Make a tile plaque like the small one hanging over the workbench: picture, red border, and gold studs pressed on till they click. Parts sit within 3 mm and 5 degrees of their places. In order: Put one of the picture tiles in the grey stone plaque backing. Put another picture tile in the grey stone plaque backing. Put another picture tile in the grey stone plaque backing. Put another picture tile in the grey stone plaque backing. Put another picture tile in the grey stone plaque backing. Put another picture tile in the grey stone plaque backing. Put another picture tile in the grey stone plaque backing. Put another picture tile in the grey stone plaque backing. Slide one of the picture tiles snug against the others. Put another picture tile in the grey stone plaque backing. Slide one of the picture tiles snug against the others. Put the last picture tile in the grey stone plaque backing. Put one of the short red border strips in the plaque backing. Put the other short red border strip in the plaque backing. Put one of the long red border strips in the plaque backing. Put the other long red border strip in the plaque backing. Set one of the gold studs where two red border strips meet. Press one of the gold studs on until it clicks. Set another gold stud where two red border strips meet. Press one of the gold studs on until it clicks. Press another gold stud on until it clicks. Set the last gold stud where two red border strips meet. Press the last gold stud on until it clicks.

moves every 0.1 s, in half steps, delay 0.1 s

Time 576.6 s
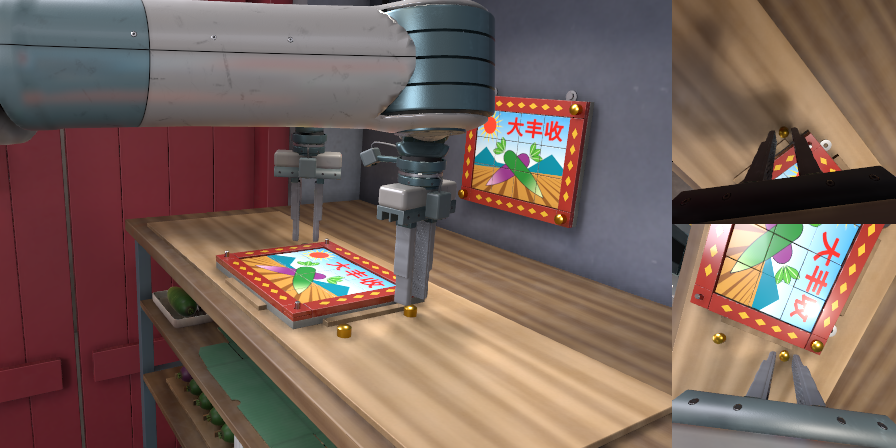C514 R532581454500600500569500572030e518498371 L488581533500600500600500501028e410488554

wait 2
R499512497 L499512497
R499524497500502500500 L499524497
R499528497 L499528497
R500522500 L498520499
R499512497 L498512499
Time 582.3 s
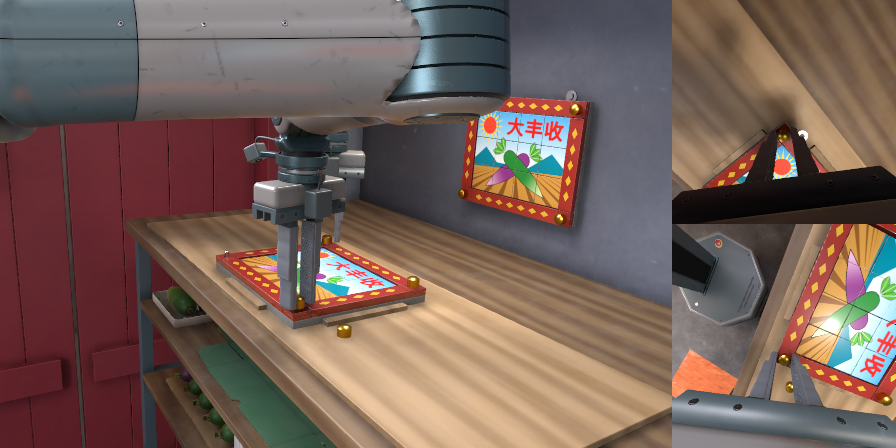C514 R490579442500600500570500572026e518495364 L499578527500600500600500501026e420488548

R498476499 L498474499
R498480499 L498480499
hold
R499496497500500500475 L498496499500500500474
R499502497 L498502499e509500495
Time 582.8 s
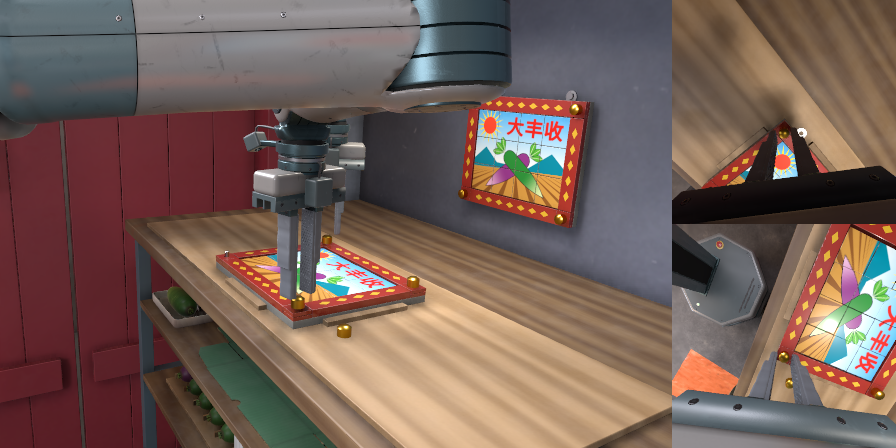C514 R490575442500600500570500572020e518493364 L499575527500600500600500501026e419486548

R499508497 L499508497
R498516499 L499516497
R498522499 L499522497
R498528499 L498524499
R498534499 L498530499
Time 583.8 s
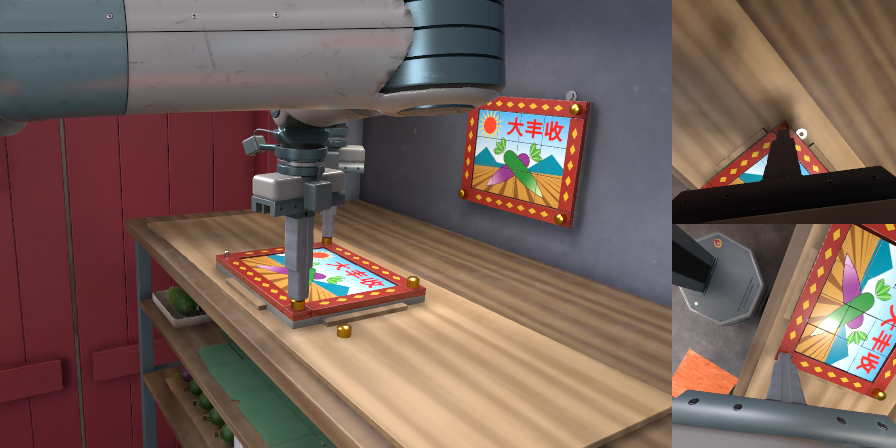C514 R490576442500600500570500572000e518494364 L499576527500600500600500501000e420487547

R498494499502500501526 L498492499500500500526
R498496499 L498494499
R496502498 L496500498
R496510498 L497508497
R497518497 L496518498
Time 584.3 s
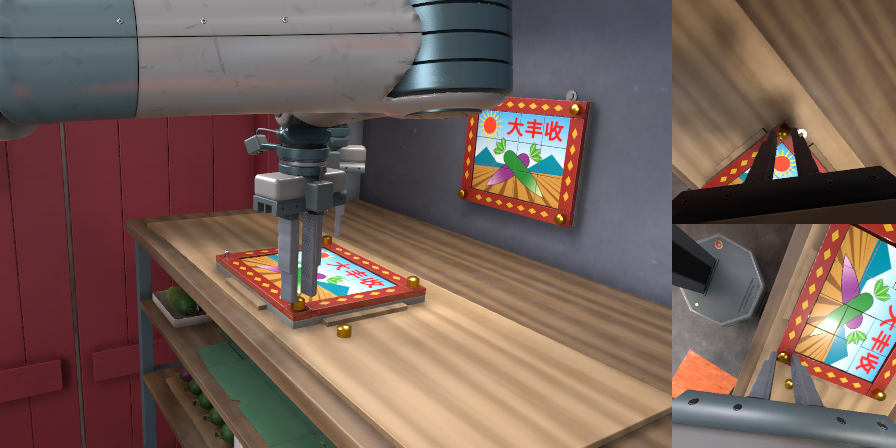C514 R490577442500600500570500572026e518494363 L499577527500600500600500501026e419487548

R498516499 L498516499
R498510499 L498510499
hold
R499500497500500500474 L499500497500500500474
L499498497
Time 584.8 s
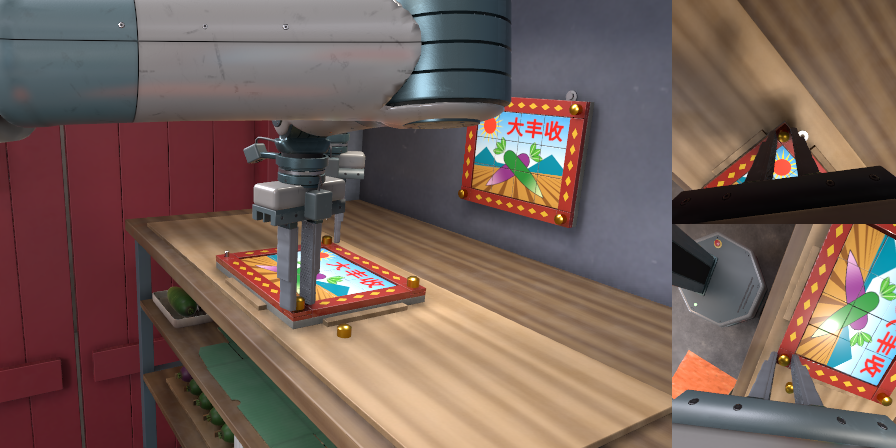C514 R490579442500600501570500572019e519496364 L499579527500600500600500501019e420488548

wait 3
R499496497 L499494497
R499492497 L499490497
hold
R499490497
hold
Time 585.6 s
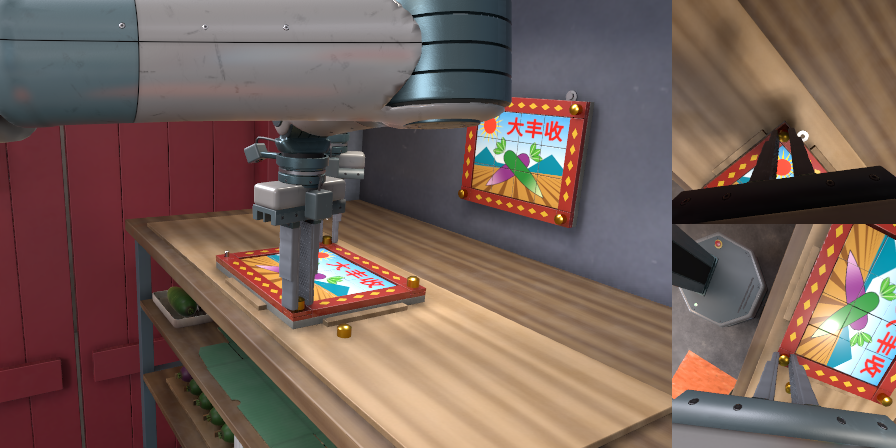C514 R490579442500600500569500572019e519496363 L499579527500600500600500501019e419488548

hold
R499490497500500500510 L499490497500500500510
R499490497500500500509 L499490497500500500509
hold
L496500498
hold
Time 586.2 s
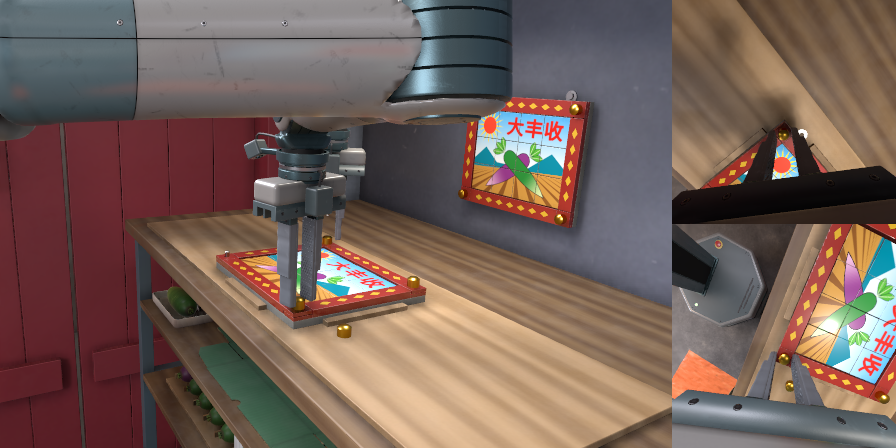C514 R490578442500600501569500572028e519495363 L499578527500600500600500501028e420488548

hold
R498496499 L498492499
R496486498 L496478498e502488496
R502476496501506498500 L494460504e496478498
R509470493500516500500 L486446512e488472503
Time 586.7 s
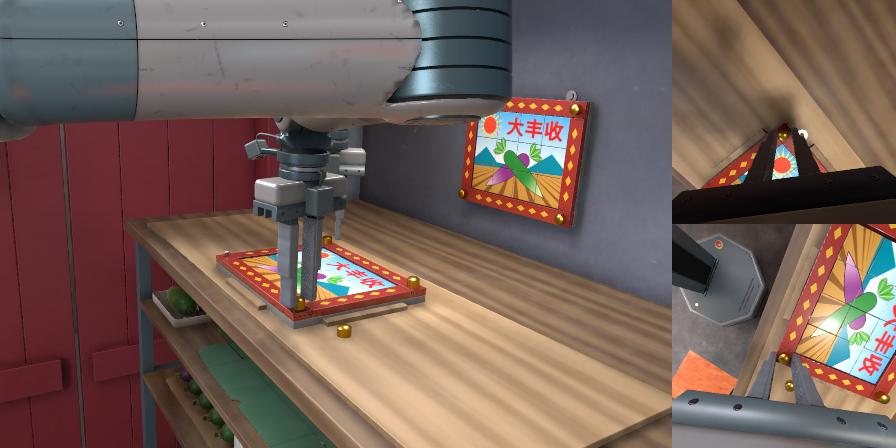C514 R490577442500600500570500572028e518494363 L499576527500600500600500501028e419486548

R526472485500538500500e500480480 L473440528e470470514
R545482476500564500500e500488470 L458444547
R561492469500584500503e501494457 L440450570500500500540
R566502467500592500500 L427452586500500500540
R558512470500582500500 L418454596500500500540
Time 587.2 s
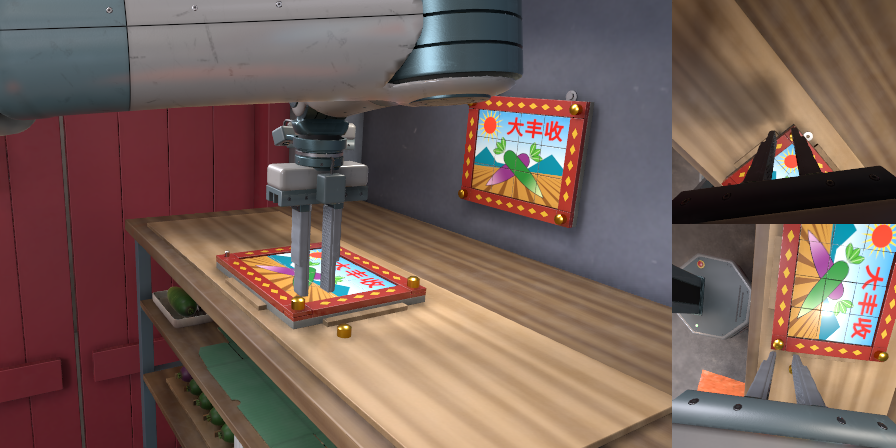C514 R499573438500600500593500537031e519491355 L491564537500600500600500501058e407480554

R542522477500562500500 L416452597500500500540
R525530487500536500500 L415454599500500500540
R512534492500518500500 L416454597500500500524e419490527
R503528497 L420456592
R499516497 L427460584
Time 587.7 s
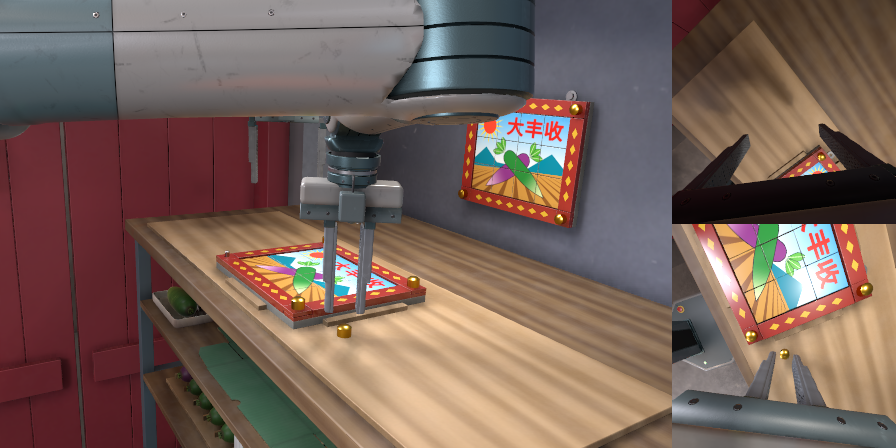C514 R506578434499600500600501501031e519495351 L475555557501600500600499501128e389478562

L441466568
L458476547
L476484527
L487492510
hold
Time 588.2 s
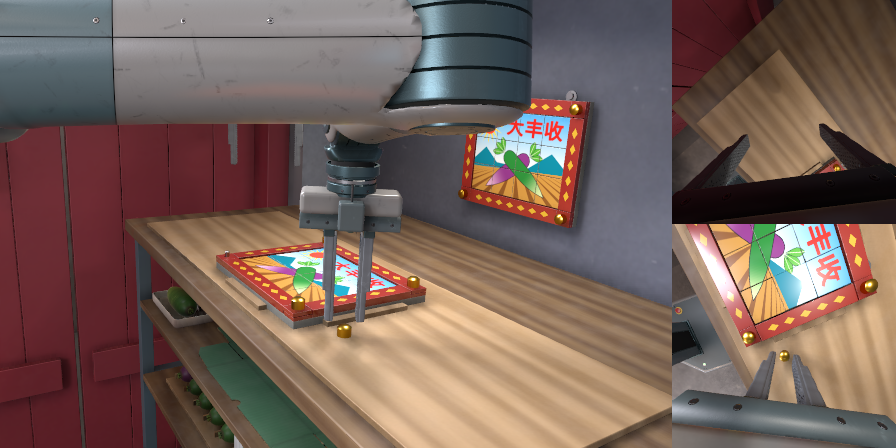C514 R506580434499600500600501501031e519496351 L463549572501600499600499501128e377478565

hold
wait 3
L502496496
hold
hold
hold
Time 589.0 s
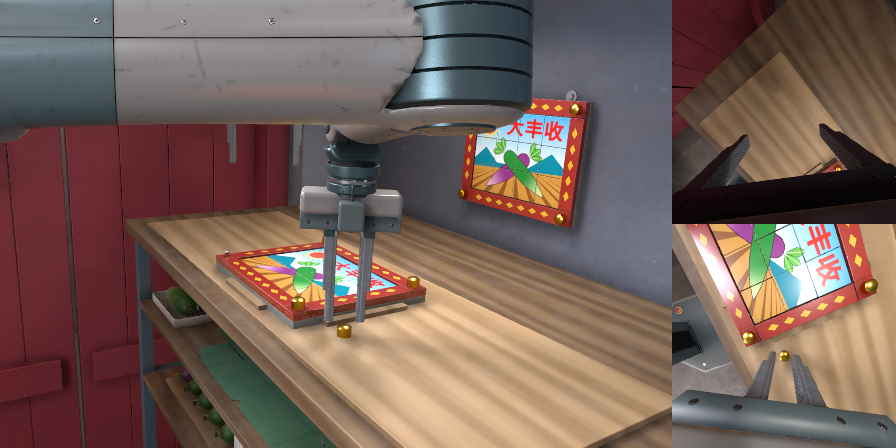C514 R506580434499600500600501501031e519496351 L463549572501600500600499501128e377478565

R501514498
R501526498501498498500
R499532497
R499524497
R498512499500500500500
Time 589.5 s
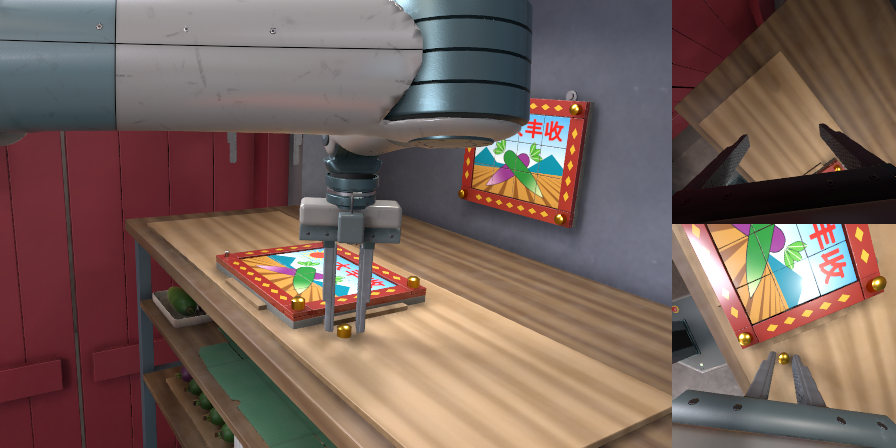C514 R507585434500600500600500502031e519499352 L463549572501600500600499501128e377478565

R501502498500500500470
hold
R499498497
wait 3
R499496497
R499478497
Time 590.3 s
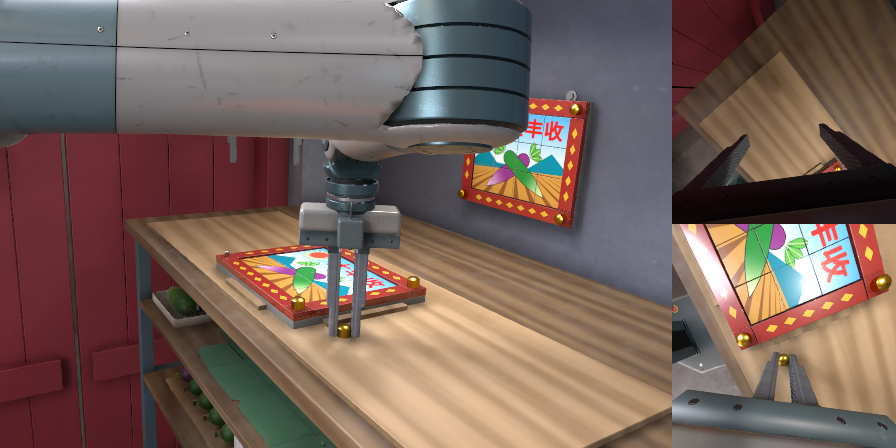C514 R507586434500600500600500502019e519499352 L463549572501600500600499501128e377478565

R498458499e499474502
R492434509e498456510
R480424522
R459438546
R440460570
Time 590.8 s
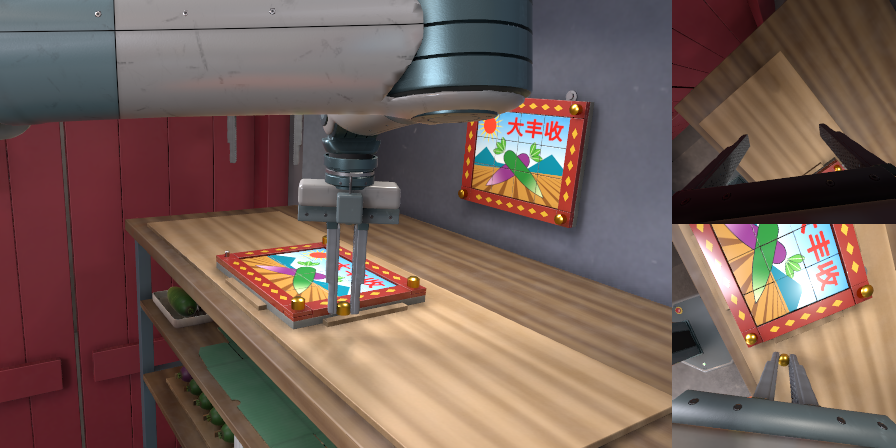C514 R505574437500600500600500502019e518491355 L463549572500600500600500501128e377478565

R421482595
R408492609
R401498615
R401498617e466502642
R401498617e455498642
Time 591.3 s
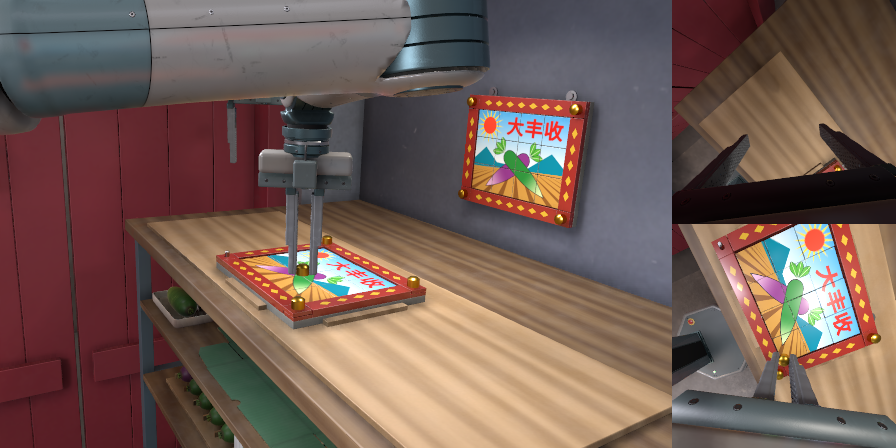C514 R489571457500600499600500502019e516490378 L463549572500600500600500501128e377478565

R401498617
R401504615
R404508614
R412514606
R422518593
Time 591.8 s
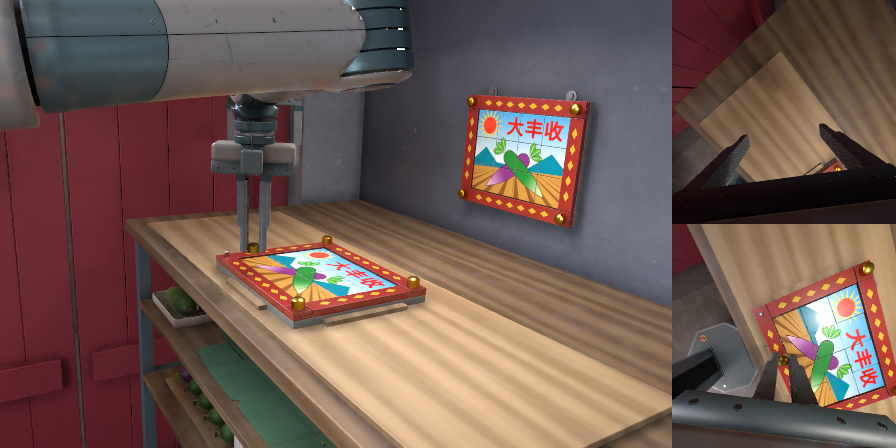C514 R465572486500600499600500502019e501492414 L463549572501600500600499501128e377478565

R441516568
R460514544
R480506522
R492502508
hold
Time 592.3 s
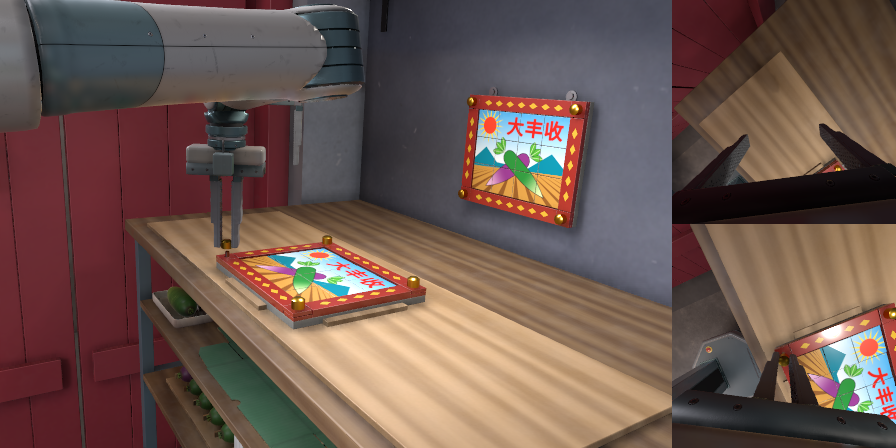C514 R455576499500600500600500502019e494494424 L463549572501600500600499501128e377478565

hold
R500498496500502500500
hold
hold
R502502496
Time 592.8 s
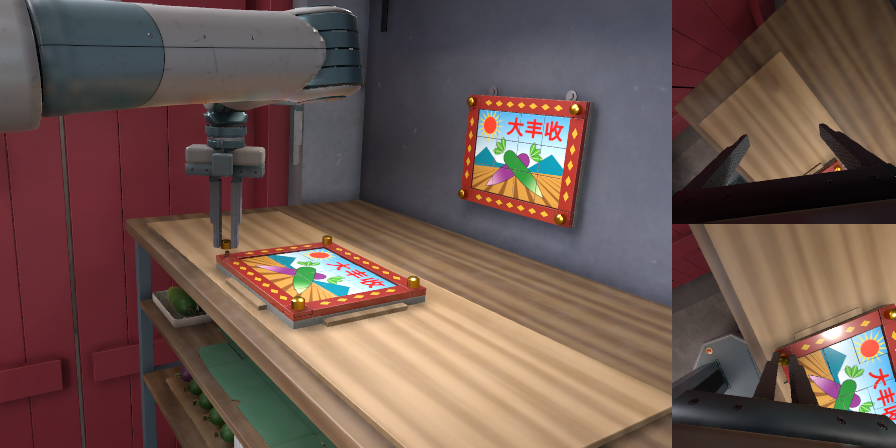C514 R455576499500600500600500501019e494494424 L463549572501600500600499501128e377478565

R503504497
R501504498
R501504498
hold
R499504497
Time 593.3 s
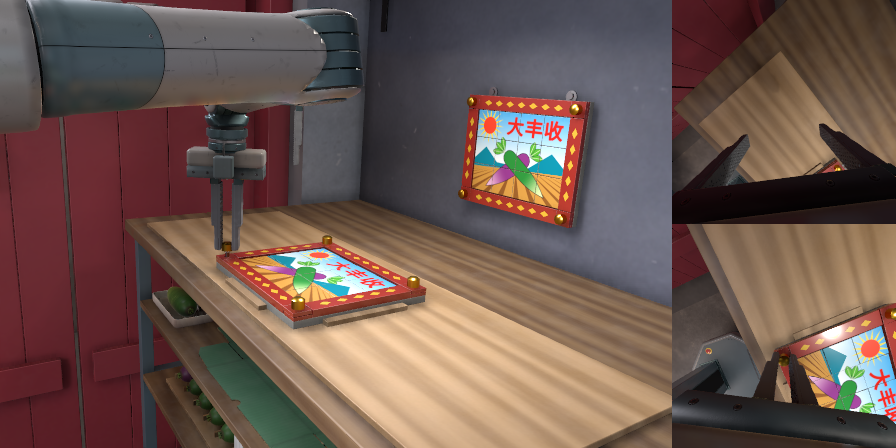C514 R455577499500600500600500501019e494495424 L463549572501600500600499501128e377478565

R499504497
R499504497
R499502497
hold
hold
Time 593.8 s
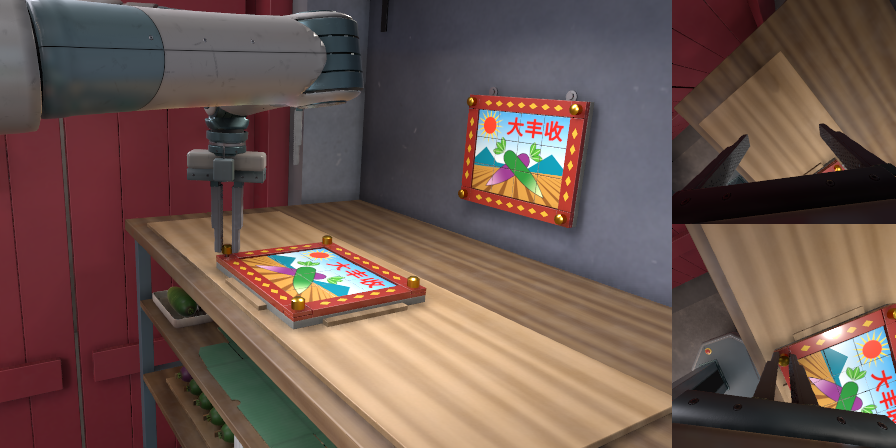C514 R455578499500600500600500501019e494496425 L463549572501600500600499501128e377478565

hold
R499502497
R499504497500500500510
R499504497500500500507
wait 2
R499496497
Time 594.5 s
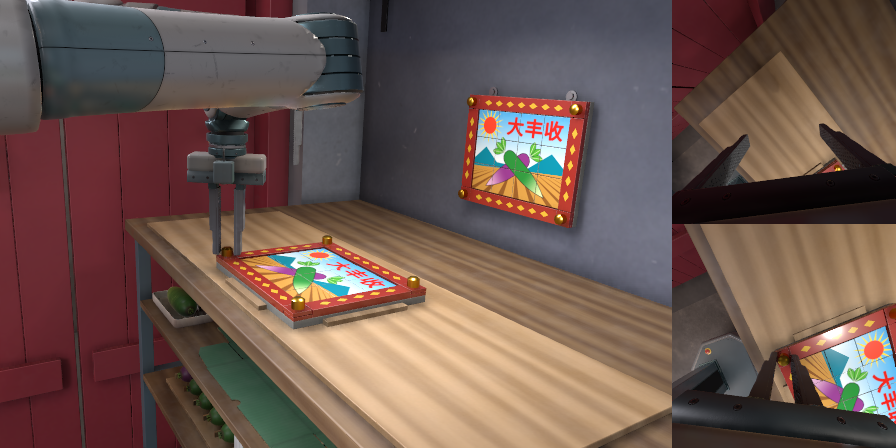C514 R455579499500600500600500501026e494496425 L463549572501600500600499501128e377478565

R499486497
R499476497
R499476497
R499482497
hold
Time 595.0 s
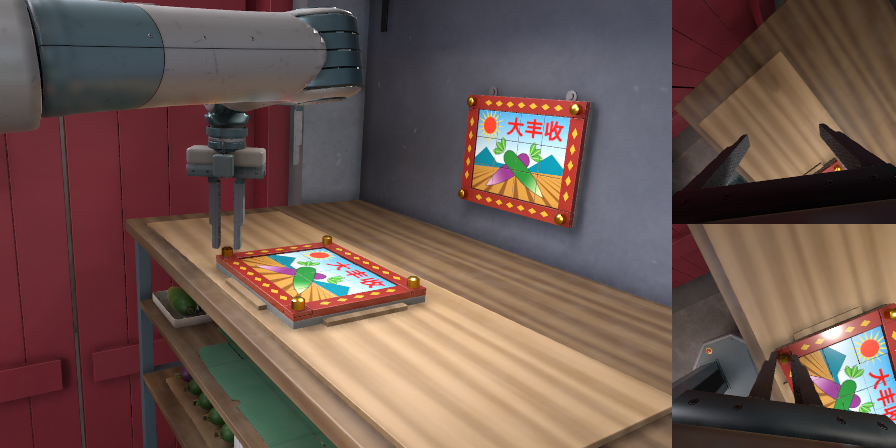C514 R455576499500600500600500501026e494494424 L463549572501600500600499501128e377478565

R499494497500500500474
R499500497
R499508497
R499516497
R499522497
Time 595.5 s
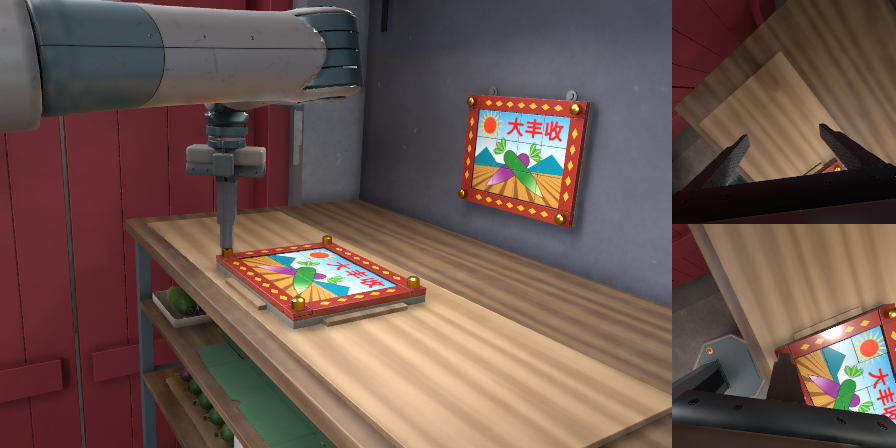C514 R455576499500600500600500501000e494495425 L463549572501600500600499501128e377478565

R499526497
R499532497
R499532497500500500500
R499530497
R499518497
